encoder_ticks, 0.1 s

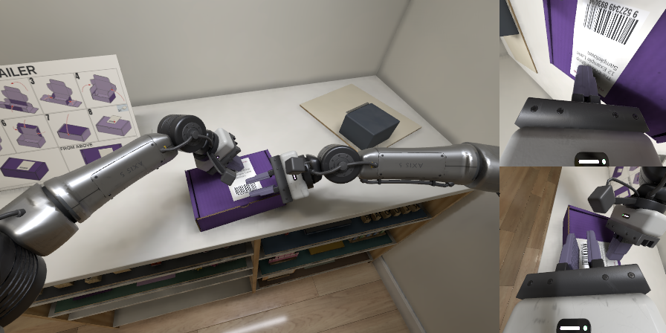R joints 87 67 -96 125 -54 18 -82, 466 -156 127, 31 89 -34, 82 -8 57, 16. L joints 92 3 -96 68 -62 53 -131, 575 -160 84, -6 -62 -78, 8 78 -62, 0. Torso joints 361. Base. Head -25 51. Camera 229 -32 525, 57 -27 -78, -43 -90 0
3038,2812,953,3466,1438,2250,1110,16,3091,2085,952,2817,1341,2656,560,0,361,0,0,2048,1759,2629

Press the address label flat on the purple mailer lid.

3119,2870,929,3451,1441,2378,1134,16,3095,2088,950,2828,1339,2656,570,0,361,0,0,2048,1759,2629
